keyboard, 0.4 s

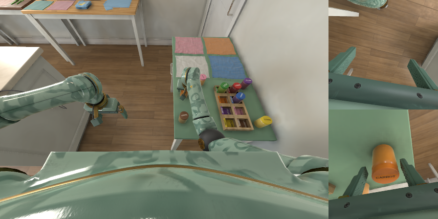R 136 563 435, 7 94 33, -98 1 18, 69. L -242 470 215, 0 100 0, -100 0 -1, 110. Base. Head 0 62. Camera 1434, 0 88 47, 100 0 0

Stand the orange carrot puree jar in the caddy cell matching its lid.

R> f1 x34
